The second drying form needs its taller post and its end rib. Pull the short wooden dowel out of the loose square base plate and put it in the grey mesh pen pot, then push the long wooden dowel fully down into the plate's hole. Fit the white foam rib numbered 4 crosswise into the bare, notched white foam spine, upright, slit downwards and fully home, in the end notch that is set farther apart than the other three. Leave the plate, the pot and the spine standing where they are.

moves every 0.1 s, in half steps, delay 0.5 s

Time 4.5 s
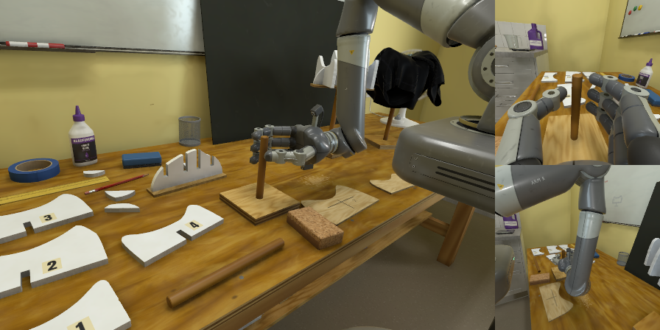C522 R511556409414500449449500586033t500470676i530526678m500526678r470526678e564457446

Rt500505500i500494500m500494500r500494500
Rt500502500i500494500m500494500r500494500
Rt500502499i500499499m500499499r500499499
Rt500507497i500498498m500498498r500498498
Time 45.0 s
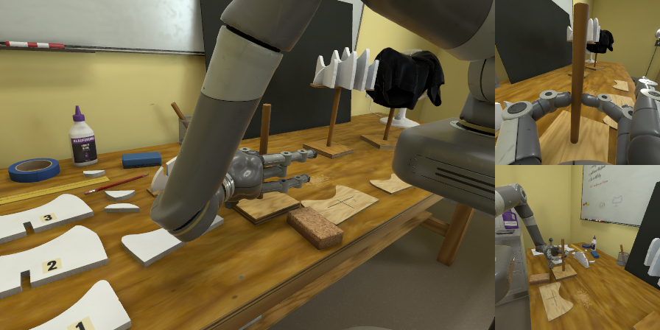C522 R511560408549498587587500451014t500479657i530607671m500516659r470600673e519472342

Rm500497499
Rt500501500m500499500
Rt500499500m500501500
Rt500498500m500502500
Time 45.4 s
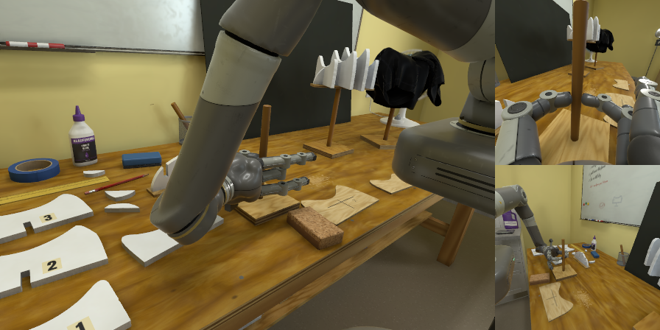C522 R511561408549498587587500451014t500479657i530607671m500516659r470600673e518473342

Rt500496500m500504500
Rt500495500m500505500
Ri500509494m500506500r500512493
Rt500498500i500511492r500518489
Rr500518488
Ri500505496r500514490
Ri500505496
Rr500505496
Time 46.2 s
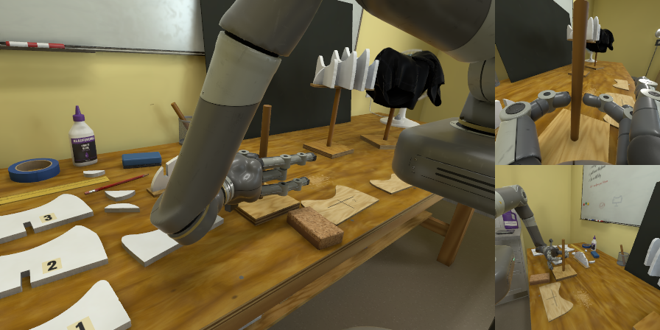C522 R511561408549498587587500451021t500476658i530607671m500520660r470600673e518473342

Ri500505496r500502498
Ri500505496
Ri500505496r500501499
Rt500500501m500501501
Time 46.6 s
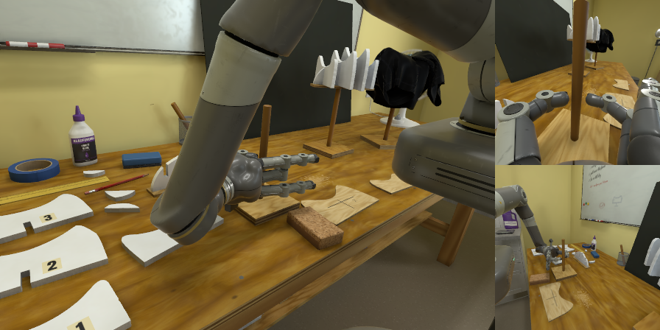C522 R511561408549498587587500451027t500474657i530615665m500524660r470619661e518473342

Rt500492508i500498501m500507507r500496504
Rt500474518i500487509m500528518r500485511
Rt500450520i500476516m500551519r500474518
Rt500445511i500473515m500556510r500471517
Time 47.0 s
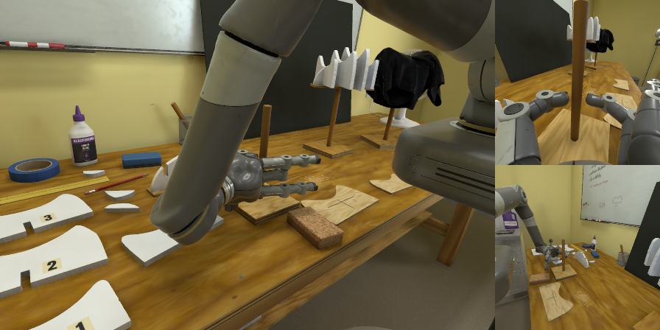C522 R511561408549498587587500451027t500474658i530620661m500524660r470624657e518473342

Rm500539501
Ri500489505r500489505
Rt500489497m500506498
hold
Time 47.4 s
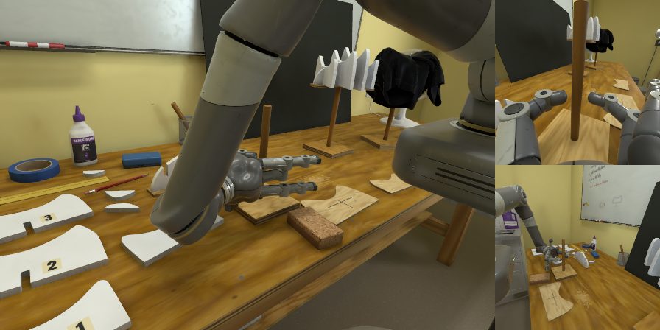C522 R511561408549498587587500451044t500466666i530618663m500533668r470620661e518473342

R497500496t500502499i500495500m500497499r500495500
R485494474t500511500i500488500m500488500r500487500
R472490451t500511500i500489500m500488500
R467488439501502507500t500510500i500489500m500488500r500489500
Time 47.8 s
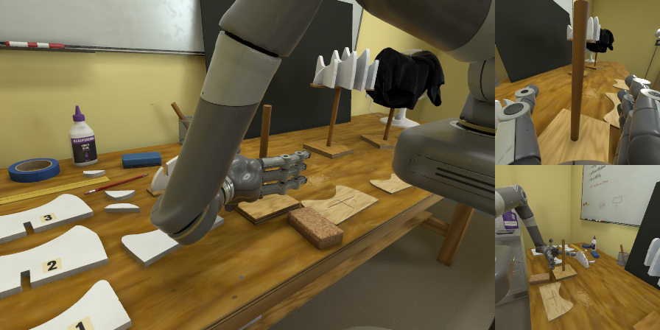C522 R511561408549498587587500451152t500413678i530592677m500589679r470592678e518473342

R467490444500506516500t500507500i500489500m500489500r500489500
R471496462500510534500t500506500i500489500m500489500r500489500
R477502479503514549500t500506499i500489500m500488500r500489500
R482502488504518556500t500507499i500489500m500488500r500489500
